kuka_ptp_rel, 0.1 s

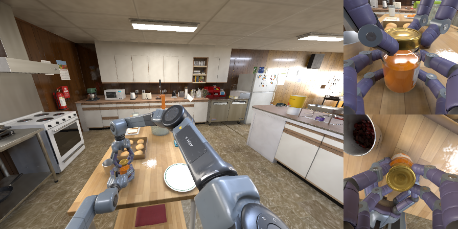R joints -66 142 35 54 -50 72 -69, 752 -389 108, 0 0 -100, -34 -94 0, 38, tips 24 -28 175, 22 30 175, -22 26 175, -22 -26 175. L joints 45 -11 -55 47 -146 7 -93, 752 -388 44, 67 -71 -22, -73 -68 0, 62, tips 22 40 176, 22 -41 175, -22 -40 174, -22 41 176. Torso joints 684. Camera 107 -75 651, 58 -76 -30, -80 -60 0

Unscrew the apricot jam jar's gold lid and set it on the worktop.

R: PTP_REL {A1 0.12, A2 0.31, A3 -0.30, A4 -0.13, A5 0.11, A6 0.22, A7 -10.30}
R: GRIP(23.0)
R: SET_index({index_x 0.0, index_y -0.2, index_z -1.0})
R: SET_ring({ring_x 0.0, ring_y -0.1, ring_z -1.0})
L: PTP_REL {A1 0.00, A2 0.07, A3 -0.07, A4 0.02, A5 0.06, A6 -0.06, A7 0.03}
L: GRIP(46.2)
